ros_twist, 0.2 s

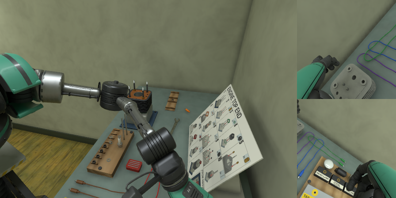R 504 -130 277, -1 -1 -100, 98 17 -1, 10, tips 18 29 106, 18 65 108, 7 43 74, -10 40 66, -22 39 59. L 628 199 135, -1 -4 -100, -100 7 1, 96, tips 15 36 106, 21 -130 107, 4 -130 108, -12 -131 104, -30 -124 85. Base. Camera 645 5 582, -45 75 -49, 86 51 -1

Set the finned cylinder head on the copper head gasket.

right_twist: {linear: {x: 0.000, y: 0.000, z: 0.000}, angular: {x: 0.00, y: 0.00, z: 0.00}}
right_gripper: {position: 0.009}
right_thumb: {thumb_x: 0.000, thumb_y: 0.000, thumb_z: 0.000}
right_index: {index_x: 0.000, index_y: 0.000, index_z: 0.000}
right_middle: {middle_x: 0.000, middle_y: 0.000, middle_z: 0.000}
right_ring: {ring_x: 0.000, ring_y: 0.000, ring_z: 0.000}
right_little: {little_x: 0.000, little_y: 0.000, little_z: 0.000}
left_twist: {linear: {x: 0.185, y: 0.008, z: -0.124}, angular: {x: 0.07, y: -0.01, z: 0.68}}
left_gripper: {position: 0.096}
left_thumb: {thumb_x: 0.000, thumb_y: 0.000, thumb_z: 0.000}
left_index: {index_x: 0.000, index_y: 0.000, index_z: 0.000}
left_middle: {middle_x: 0.000, middle_y: 0.000, middle_z: 0.000}
left_ring: {ring_x: 0.000, ring_y: 0.000, ring_z: 0.000}
left_little: {little_x: 0.000, little_y: 0.000, little_z: 0.000}
cmd_vel: {linear: {x: 0.000, y: 0.000}, angular: {z: 0.00}}
